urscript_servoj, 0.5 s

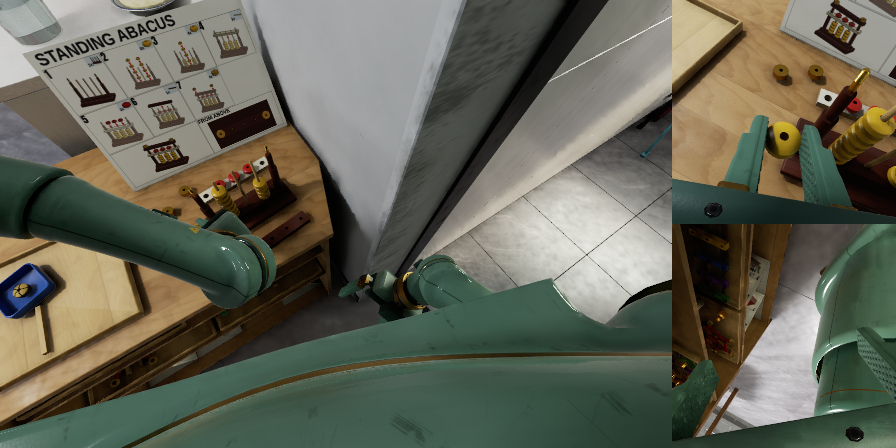R joints -15 29 -27 115 60 -70 85, 238 -107 676, 9 56 -82, -63 -61 -48, 110. L joints 90 17 -126 126 101 -155 41, 410 174 870, 66 48 -58, 59 -81 0, 26. Torso joints 308. Camera 139 -16 1323, 44 -11 -89, -25 -97 0
servoj([-0.2568, 0.5007, -0.4739, 2.0153, 1.0503, -1.2135, 1.4822]) # right
rq_move(0) # right
servoj([1.5695, 0.2949, -2.2026, 2.1942, 1.7701, -2.7019, 0.7070]) # left
rq_move(194) # left
set_torso([0.308])

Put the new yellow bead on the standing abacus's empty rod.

servoj([1.6502, 0.1991, -2.0382, 2.0413, 1.5518, -2.4222, 0.1753]) # left
rq_move(202) # left
